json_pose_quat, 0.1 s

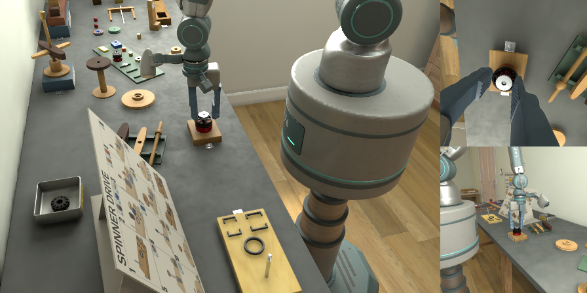R 395 -104 67, -1 0 -100, 100 -7 -1, 38. Base. Camera 501 797 704, -14 -76 -64, -99 17 2
{"arm": {"position": [0.395, -0.104, 0.067], "rotation": [0.005, -0.730, -0.683, 0.004], "gripper": 0.038}, "base": [0.000, 0.000, 0.000]}

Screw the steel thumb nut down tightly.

{"arm": {"position": [0.393, -0.096, 0.067], "rotation": [0.005, -0.525, -0.851, 0.001]}}
